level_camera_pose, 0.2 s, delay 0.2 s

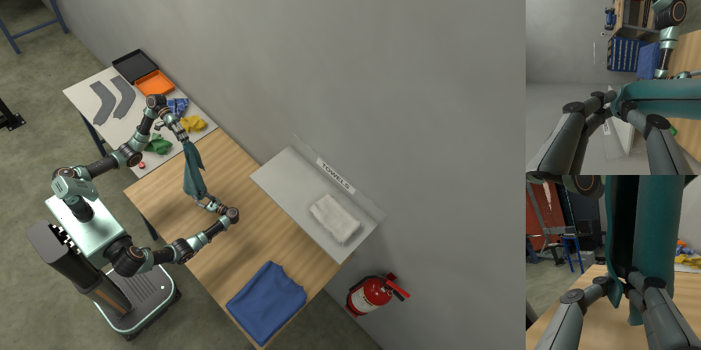R -182 1752 877, -85 12 52, 52 -1 85, 0, tips 0 -5 147, 12 6 147, -12 6 147. L -217 1367 956, 61 25 -75, -18 97 17, 0, tips 0 8 146, 12 -3 147, -12 -1 147. Base. Camera 1944, 9 86 50, 99 -10 0
R455938469415512552552499585000t500500500i500500500m500500500 L446842489561525425482597517000t500500500i500500500m500500500 B500500500

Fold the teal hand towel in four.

R458936465420523555556495583000t500536474i500472483m500472483 L442844493567527430475596513000t500466476i500526484m500526483
